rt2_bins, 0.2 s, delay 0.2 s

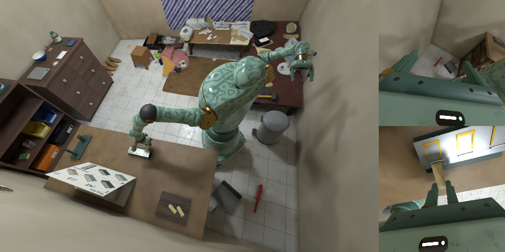R -129 -597 49, -5 5 -100, -78 -63 1, 20. L 249 450 221, 69 -58 -44, -59 -80 14, 110. Base. Camera 513 -500 1141, -45 18 -87, 59 79 -14

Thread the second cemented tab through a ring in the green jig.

0 132 122 128 127 126 130 219 128 128 128 128 128 128 0 128 128 128
